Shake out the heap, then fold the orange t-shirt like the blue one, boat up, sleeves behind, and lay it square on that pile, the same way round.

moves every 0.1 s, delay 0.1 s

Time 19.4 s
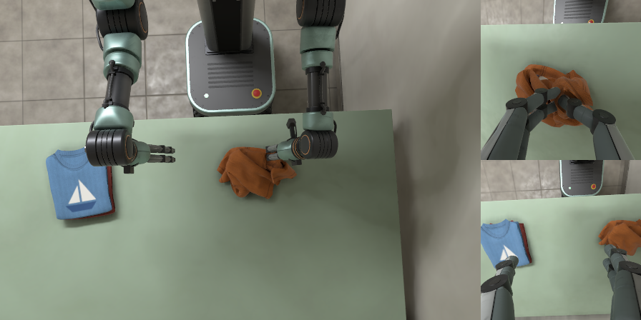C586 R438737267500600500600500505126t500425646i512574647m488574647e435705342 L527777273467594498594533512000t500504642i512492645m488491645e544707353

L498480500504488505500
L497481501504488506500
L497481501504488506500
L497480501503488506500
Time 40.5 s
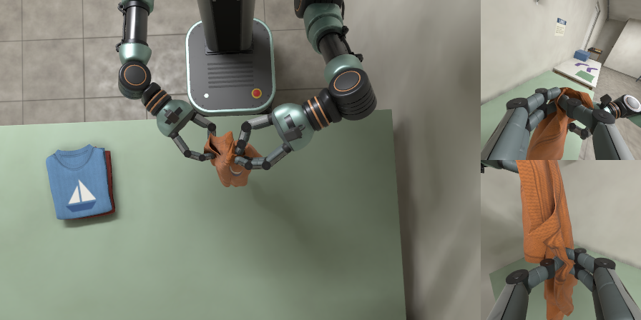C586 R483718269574518435434499425000t500497641i512508644m488508644e438709387 L500684265415531457451484586000t500504642i512492645m488491645e543708357

R490490504498493506500 L504499506496505494500
R491488504498493507500 L505498507495505494500
R492487504499493506500 L506498507495505494500
R493487504499493506500 L506499507495505494500
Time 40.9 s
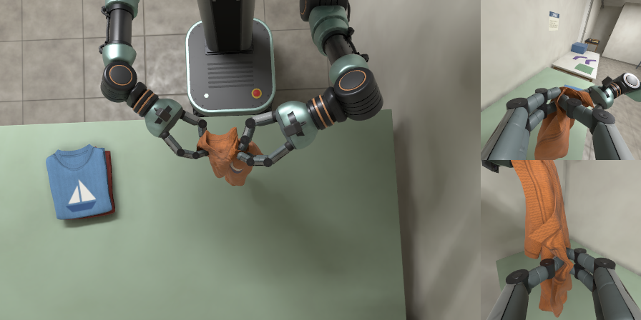C586 R479714270578524442443491419000t500497641i512508644m488508644e429710383 L502684267415536461456493590000t500504642i512492645m488491645e547708355

R493488504498493506500 L506499507495505494500
R493487504498493506500 L506499508496505494500
R494487504499494506500 L507499508496505495500
R495486505498494506500 L507498509495505495500
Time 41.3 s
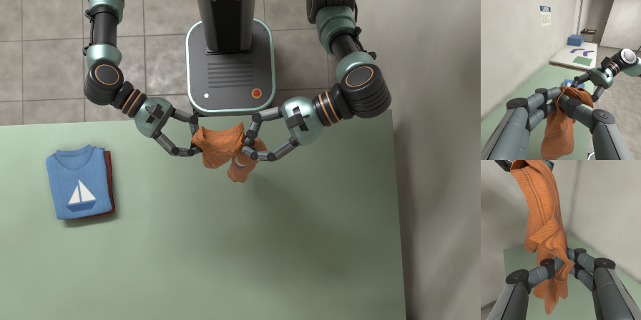C586 R476709272581530450452485413000t500497641i512508644m488508644e421710379 L504684270416541465463503593000t500504642i512492645m488491645e550707354

R496486505498493506500 L507498509495504494500
R496485505498492507500 L507498509495504494500
R495485505499492508500 L507499508496505494500
R496484504498492508500 L507499508496505494500
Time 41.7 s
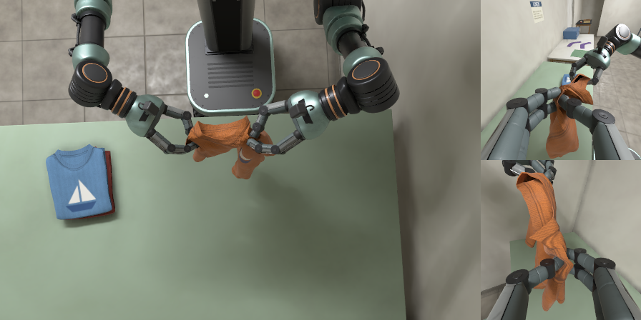C586 R474704274583536457463478410000t500497641i512508644m488508644e414709373 L507684273417546468470512595000t500504642i512492645m488492645e554707354

R497484504498492507500 L507499508495505494500
R497483505498492507500 L506499508495505495500
R497483505498492508500 L506499508496505495500
R497483505499491508500 L506498508496505494500
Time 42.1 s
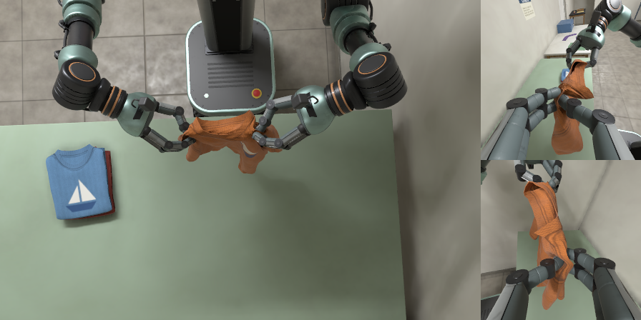C586 R472697275583545466477472407000t500497641i512508644m488508644e410708364 L510684276419551470478521595000t500504642i512492645m488492645e558707353

R497481505499491507500 L506498507495505494500
R498480504498492507500 L505499506495505494500
R498480504498492508500 L505499506496505494500
R499480505498491508500 L504499506495505494500
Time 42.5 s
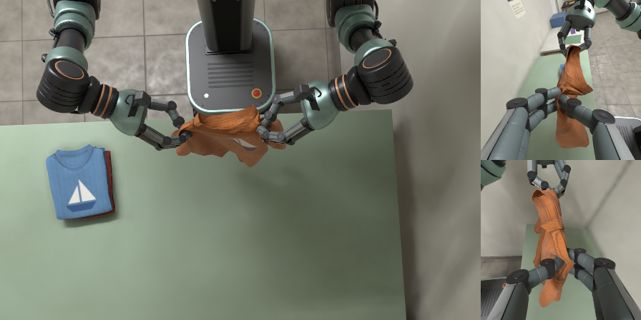C586 R471690277581553475492468406000t500497641i512508644m488508644e409706354 L513684279422556473488529595000t500504642i512492645m488492645e560706352

R499481505498492507500 L504499506495504495500
R499488504499495504500 L502499504497502497500
hold
hold
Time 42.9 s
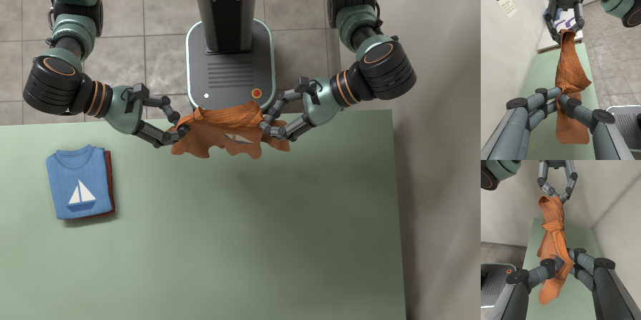C586 R470684278578560481504465406000t500497641i512508644m488508644e411704344 L514684280424560474495535594000t500504642i512492645m488492645e561706352

R500499501
hold
hold
hold
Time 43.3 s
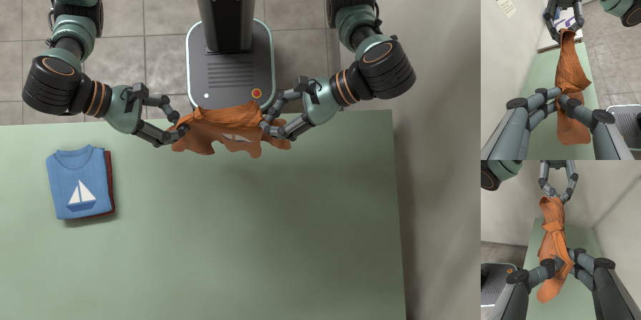C586 R470683278578560482505466406000t500497641i512508644m488508644e411704344 L514684281425560474495535594000t500504642i512492645m488492645e560706351

hold
hold
hold
hold
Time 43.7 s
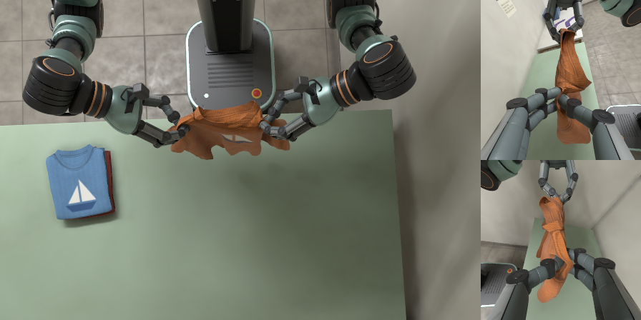C586 R470683278578560482505466406000t500497641i512508644m488508644e411704344 L514684280424560474495535594000t500504642i512492645m488492645e560706351

hold
hold
hold
hold
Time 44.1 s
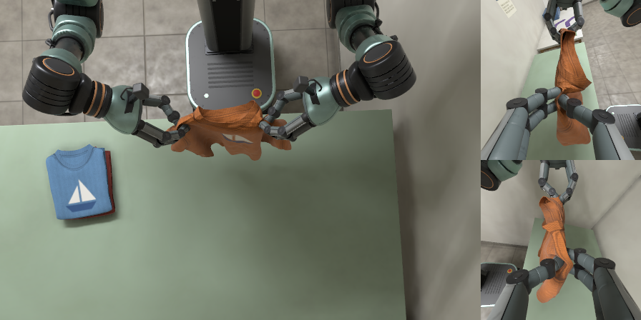C586 R470683278578560482505466406000t500497641i512508644m488508644e411704344 L514684280424560474495535594000t500504642i512492645m488492645e560706351

hold
hold
hold
hold
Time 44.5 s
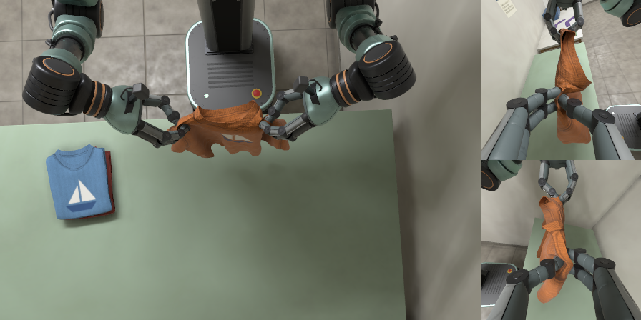C586 R470683278578560482505466406000t500497641i512508644m488508644e411704344 L514684280424560474495535594000t500504642i512492645m488492645e560706351

hold
hold
hold
hold
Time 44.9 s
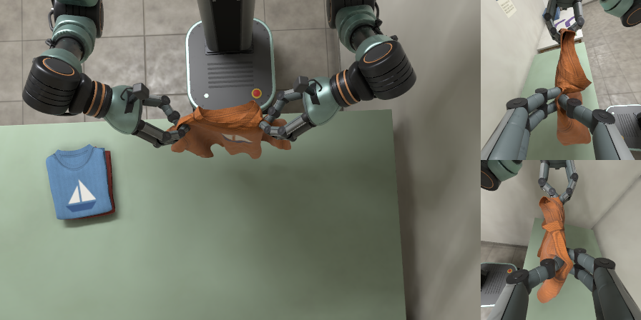C586 R470683278578560482505466406000t500497641i512508644m488508644e411704344 L514684280424560474495535594000t500504642i512492645m488492645e560706351

hold
hold
hold
hold
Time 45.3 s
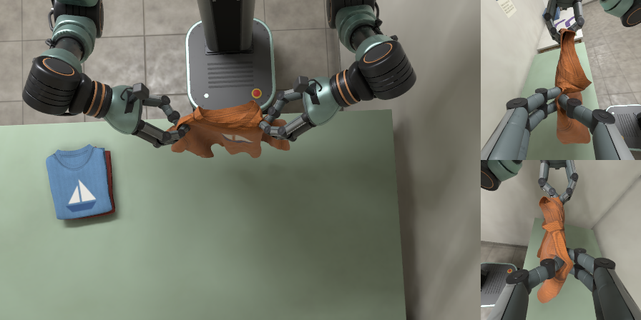C586 R470683278578560482505466406000t500497641i512508644m488508644e411704344 L514684280424560474495535594000t500504642i512492645m488492645e560706351

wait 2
R501475477 L501475477
R502454457 L502454457
R502463463 L502462463
R501492488 L501492488
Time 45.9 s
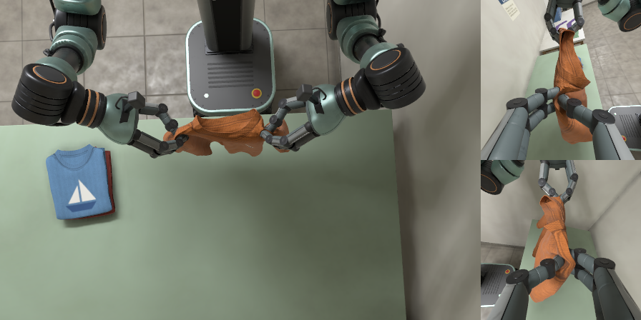C586 R471674270578560482505465406000t500497641i512508644m488508644e415698331 L514674272424560473495535593000t500504642i512492645m488492645e559700338

R499523525 L499523525
R498545554 L498545553
R497542553 L498542553
R498519528 L499520528
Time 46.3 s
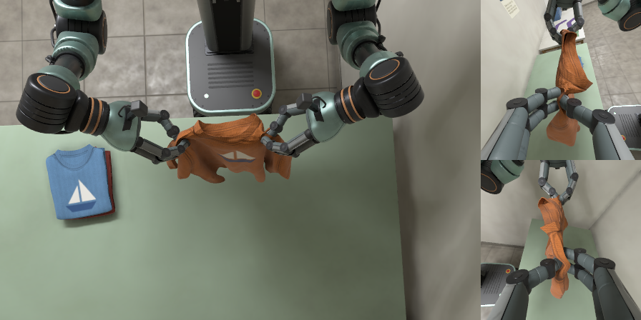C586 R471682274578560482505466406000t500497641i512508644m488508644e412703341 L514682276424560474495534594000t500504642i512492645m488492645e560704348

R500493491 L501493491
R502466456 L502466456
R503451443 L503451443
R502464462 L502465462
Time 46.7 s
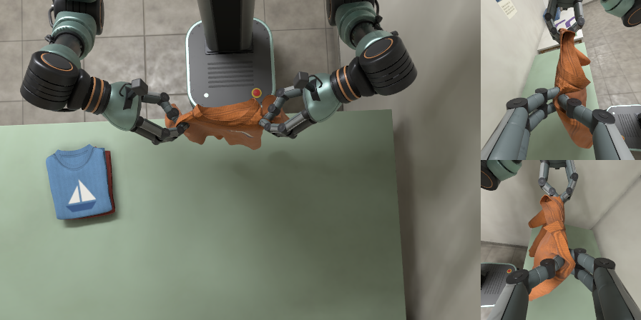C586 R470680276578560482505465406000t500497641i512508644m488508644e413702339 L514680278424560473495536593000t500504642i512492645m488492645e560703346

R501488494 L500488494
R499520533 L498519533
R497544557 L498543557499500500500
R497544551 L498544551
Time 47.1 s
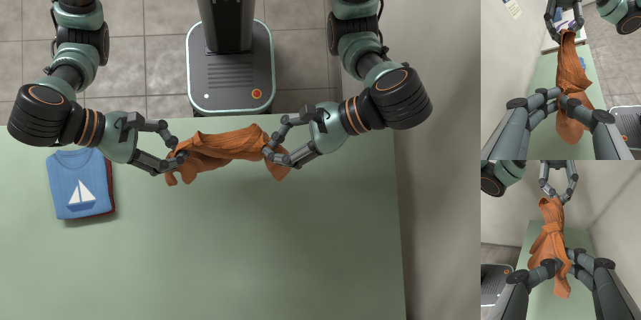C586 R471675268578560483505466406000t500497641i512508644m488508644e415699332 L515675270424560474495534594000t500504642i512492645m488492645e559700339

R499523524 L499523524
R500507500
hold
hold
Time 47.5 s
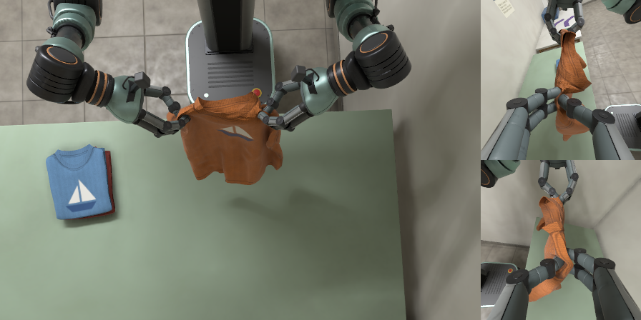C586 R470687283578560481505465406000t500497641i512508644m488508644e410705349 L514687285424560474495535593000t500504642i512492645m488492645e560707356

hold
L500497507
hold
hold
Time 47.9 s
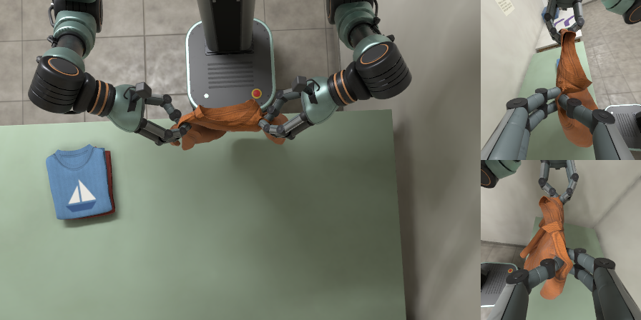C586 R470687280578560482505466406000t500497641i512508644m488508644e410705349 L514687282424560474495534594000t500504642i512492645m488492645e561707356

R500500501
R500500501
R499499502
hold
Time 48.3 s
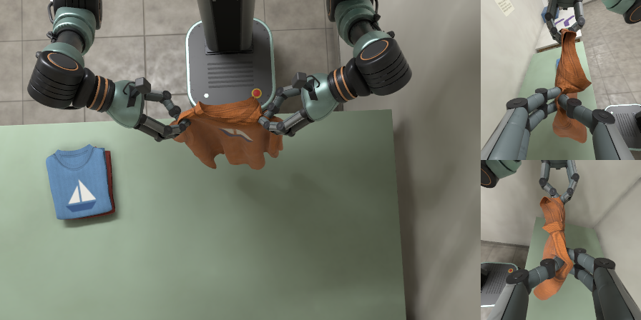C586 R470687282578560482505466406000t500497641i512508644m488508644e410705349 L514687283424560474495534594000t500504642i512492645m488492645e561707356

hold
hold
hold
hold
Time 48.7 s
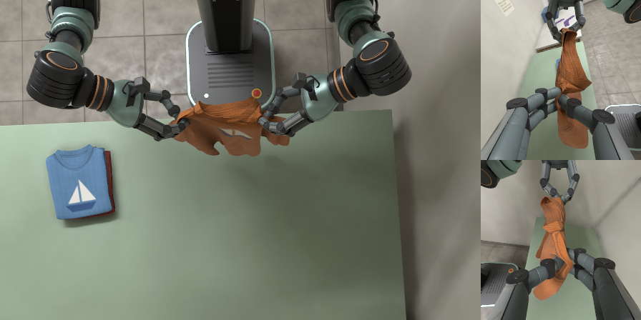C586 R470687282578560482505466406000t500497641i512508644m488508644e409705349 L514687283424560474495535594000t500504642i512492645m488492645e561707356

R500500506502500499500 L500501505502500501500
R500501512505500498500 L500501512504501503500
R499501518506499497500 L500502518506501503500
R499502520506499497500 L500502520506501503500
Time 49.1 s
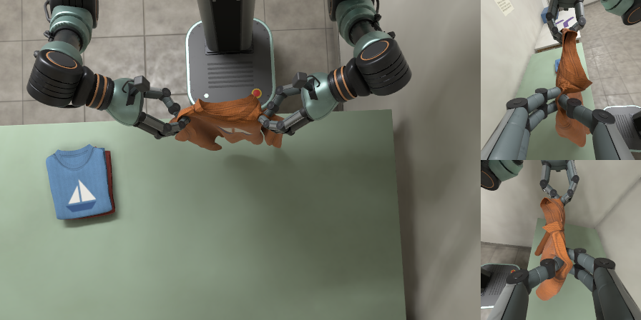C586 R470687284579560484505469405000t500497641i512508644m488508644e407705351 L514688285423559476495532595000t500504642i512492645m488492645e562707357

R499502522506499498500 L499502522506500503500
R499502523506500498500 L500502523505500503500
R499503524506500497500 L500503524506501504500
R499503524506499497500 L500503524506501503500
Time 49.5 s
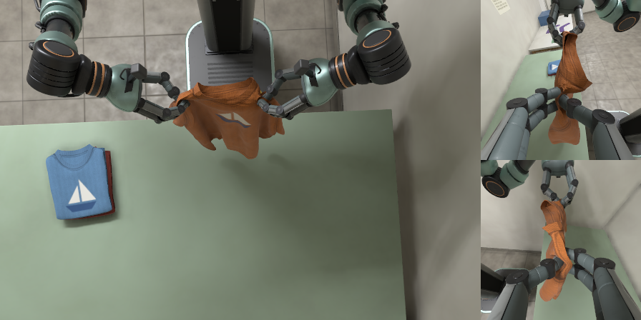C586 R469688293581558490504477403000t500497641i512508644m488508644e401704357 L513689294420558481494523597000t500504642i512492645m488492645e567708364

R499503525506499497500 L500503525506501503500
R499503525506499497500 L499503525506501503500
R499503524506499497500 L499503524505501503500
R499503523506499497500 L500503523505501503500
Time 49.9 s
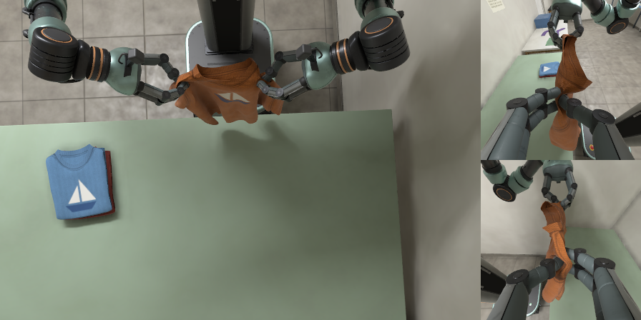C586 R469690303583555496505486401000t500497641i512508644m488508644e391700365 L513691304418555487495514599000t500504642i512492645m488492645e573707373

R499502521506500497500 L500503521506501504500
R499502520506500497500 L500503520506500504500
R499502517506499497500 L500502517506500503500
R499502514505499497500 L500501514505501503500
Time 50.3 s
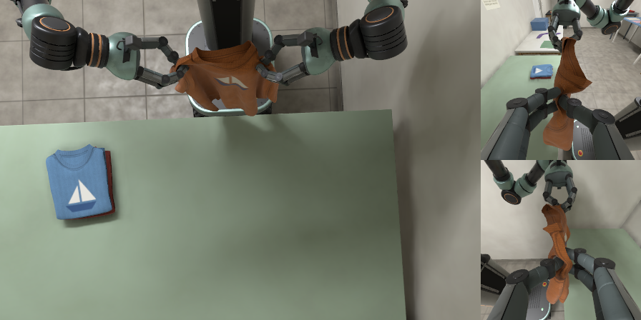C586 R468691312585552501505495400000t500497641i512508644m488508644e381694373 L512692313415552492495506600000t500504642i512492645m488492645e581704382

R500501508 L500500508504501502500
R500499504502500500500
R500499501501500500500 L501500501500500500500
L501500501
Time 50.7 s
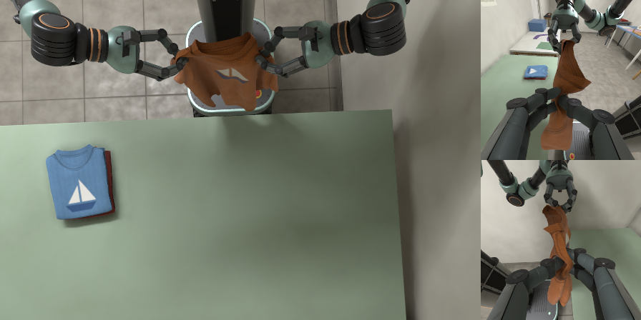C586 R468692315587550504505499400000t500497641i512508644m488508644e377691375 L512692317413550496495500600000t500504642i512492645m488492645e583703385

hold
L500499502
hold
R500499501
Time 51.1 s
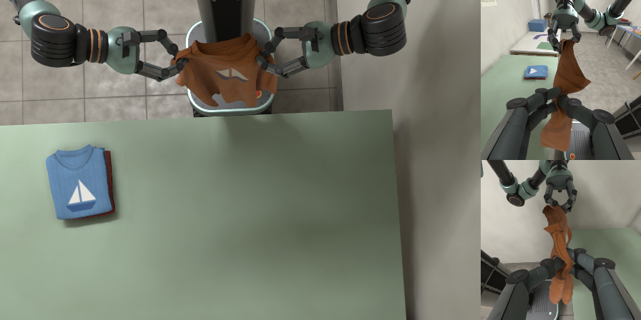C586 R468692315587550505505500400000t500497641i512508644m488508644e377691375 L512693316413550496495500600000t500504642i512492645m488492645e584702385

R501500499
R501500498
hold
hold
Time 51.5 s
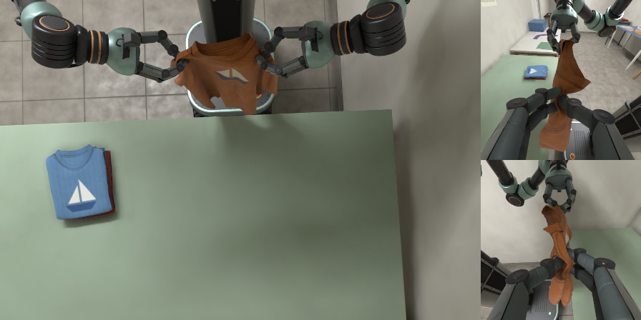C586 R468692315587550505505500400000t500497641i512508644m488508644e379692375 L512693316413550496495500600000t500504642i512492645m488492645e584703385

hold
hold
hold
hold
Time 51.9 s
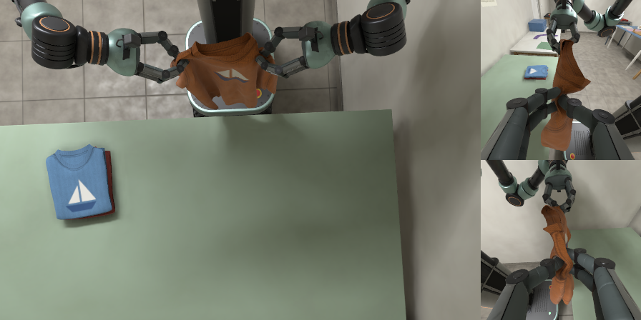C586 R468692314587550505505500400000t500497641i512508644m488508644e379693375 L512693316413550496495500600000t500504642i512492645m488492645e584703385

hold
hold
hold
hold
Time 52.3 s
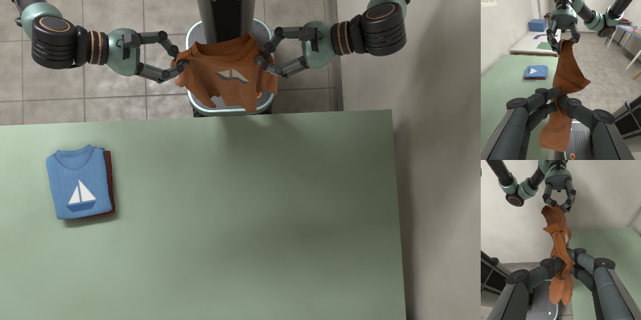C586 R468692314587550505505500400000t500497641i512508644m488508644e379693375 L512693316413550496495500600000t500504642i512492645m488492645e584703385

hold
hold
hold
hold
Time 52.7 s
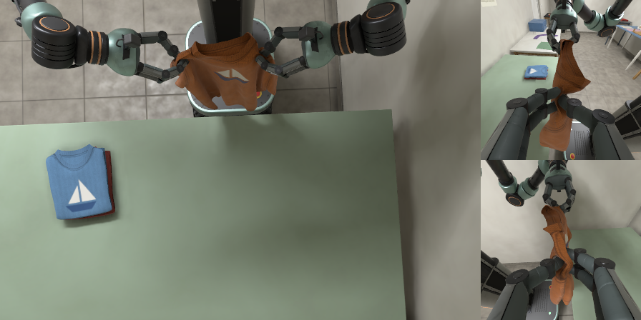C586 R468692314587550505505500400000t500497641i512508644m488508644e379693375 L512693316413550496495500600000t500504642i512492645m488492645e584703385

hold
hold
hold
hold
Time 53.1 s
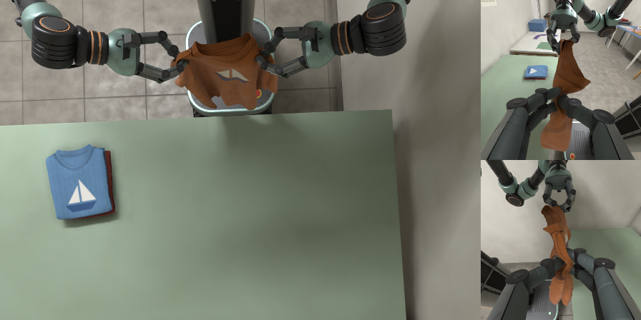C586 R468692314587550505505500400000t500497641i512508644m488508644e379693375 L512693316413550496495500600000t500504642i512492645m488492645e584703385

hold
hold
hold
hold
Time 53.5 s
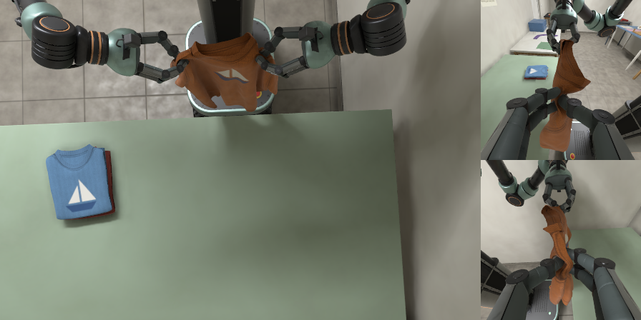C586 R468692314587550505505500400000t500497641i512508644m488508644e379693375 L512693316413550496495500600000t500504642i512492645m488492645e584703385

hold
hold
hold
R500501502 L500501501
R500506502e500506500 L500505501e501506500
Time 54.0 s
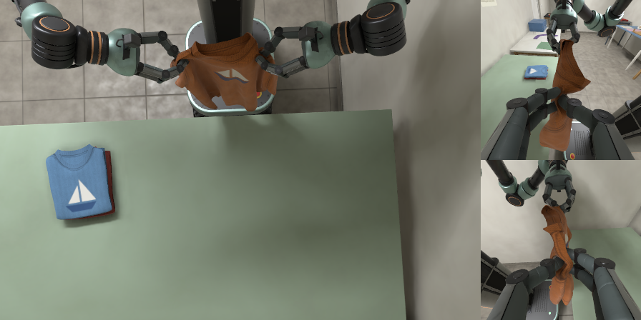C586 R468692314587550505505500400000t500497641i512508644m488508644e379693375 L512693316413550496495500600000t500504642i512492645m488492645e584703385

R500511501e500513499 L500511502e502512500
R500516501e500518498 L500516502e502518500
R500520501e501521500 L500520501e500520501
R500526501e504524503 L500526501e498522503
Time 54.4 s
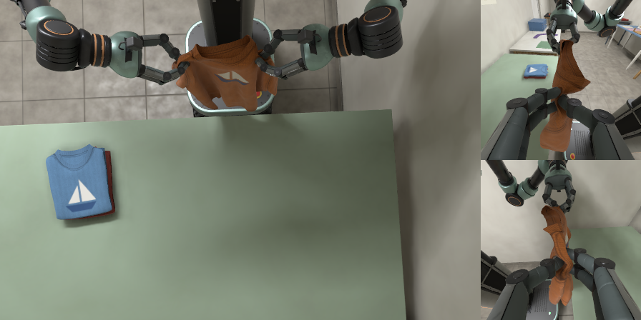C586 R468697315587550505505500400000t500497641i512508644m488508644e379697375 L512697317413550496495501600000t500504642i512492645m488492645e584707385

R500525501e503524503 L500525501e498522503
R500522502e502522502 L500522501e499521501
R500519502e500520500 L500519501e501520500
R500519501e500521500 L500519502e501520500
